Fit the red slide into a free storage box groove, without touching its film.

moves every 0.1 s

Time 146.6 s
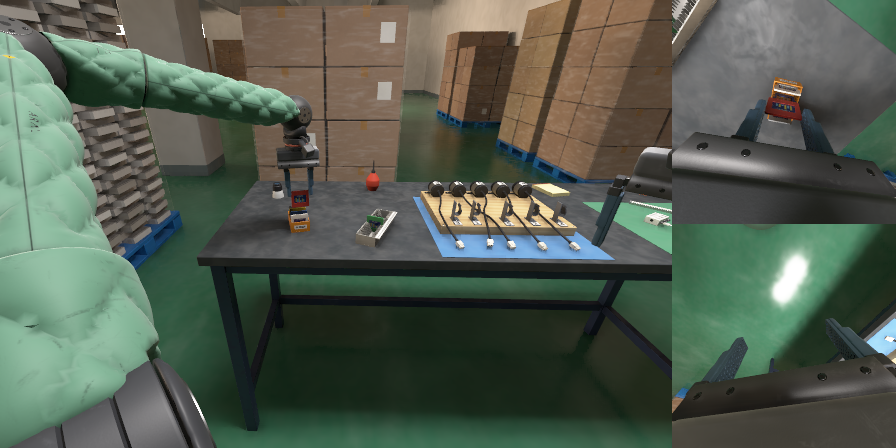C527 R601555332500600500432500573110e668551238 L474582457500600500402500478049e387498368

L496504499501500500500
hold
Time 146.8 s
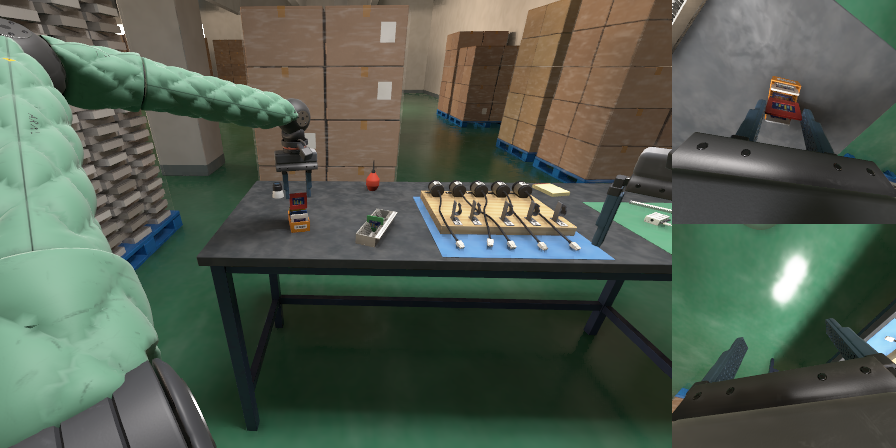C527 R601555332500600500432500573110e668551238 L473584457500600500402500478049e386499367

hold
hold
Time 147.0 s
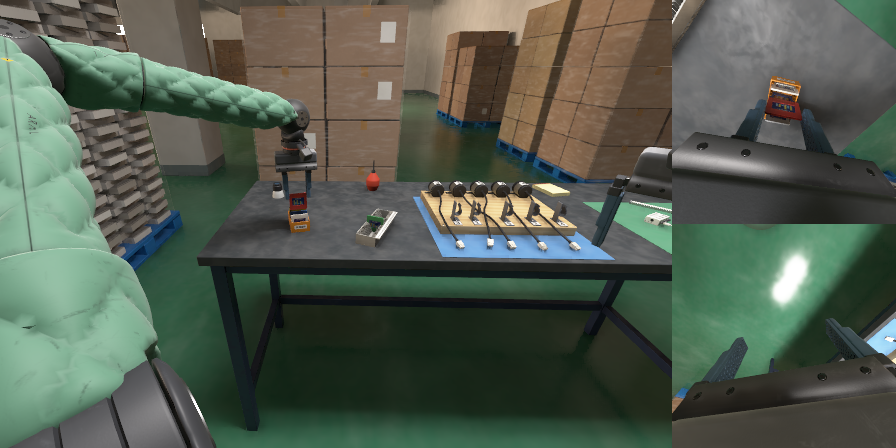C527 R601555332500600500432500573110e668551238 L473584457500600500402500478049e386499367

hold
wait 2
L501498499
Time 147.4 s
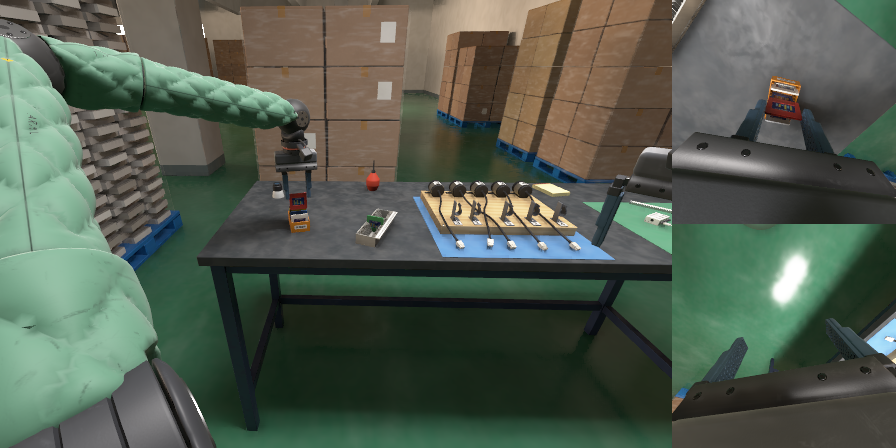C527 R601555332500600500432500573110e668551238 L473584457500600500402500478049e386499367

hold
hold
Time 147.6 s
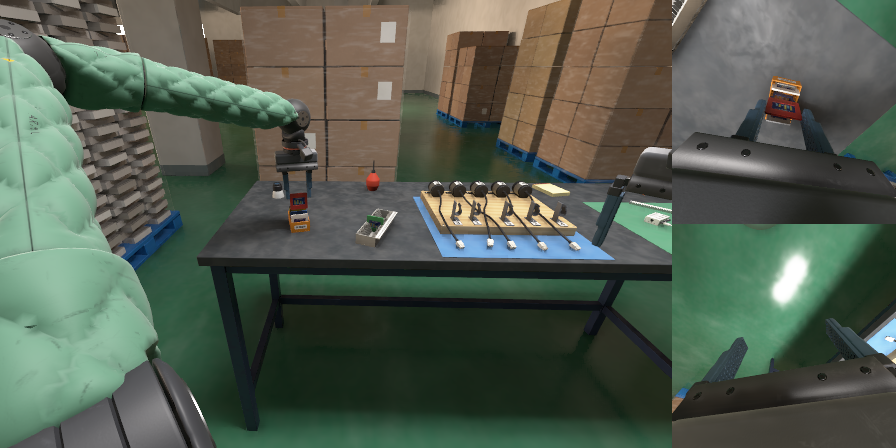C527 R601555332500600500432500573110e668551238 L473584457500600500402500478049e387499367

hold
L500502499
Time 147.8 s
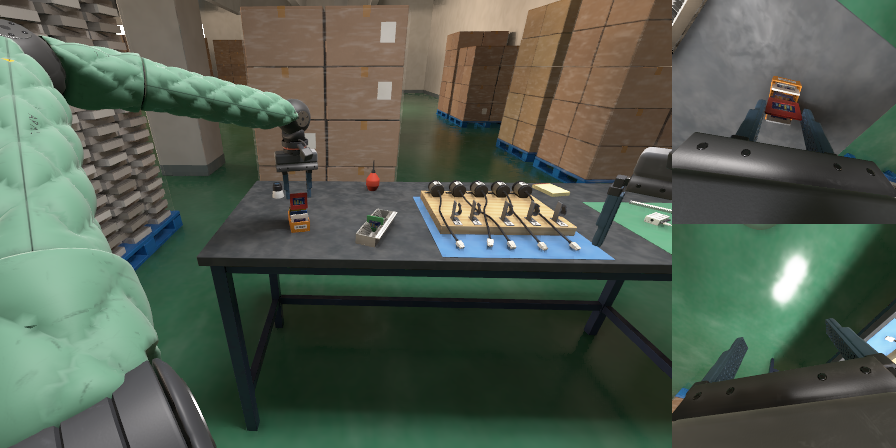C527 R601555332500600500432500573110e668551238 L473584457500600500402500478049e386499367

L500507499
L500510499
